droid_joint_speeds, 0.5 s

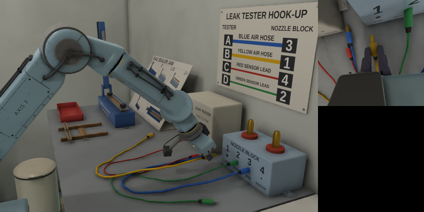R joints 9 35 10 94 -17 22 2, 702 -19 46, 54 1 -84, 0 -100 -1, 13. Torso joints 354. Base. Camera 251 -716 432, 38 89 -27, 92 -39 0

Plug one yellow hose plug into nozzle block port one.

[0.01, 0.02, 0.00, -0.02, 0.01, -0.01, -0.02, 1.00, 0.001, 0.000, 0.000, 0.000]
